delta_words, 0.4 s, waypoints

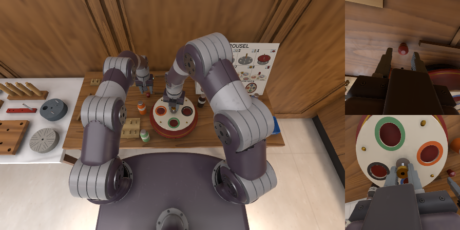R 8 708 420, 0 100 1, -98 0 19, 25. L -152 782 575, 0 100 -1, 100 0 0, 45. Base. Head 0 62. Camera 840, 0 88 47, 100 0 0

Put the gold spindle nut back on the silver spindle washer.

R left 1 down 7 away 1 tipaway 0 close 6 L right 0 B500500500
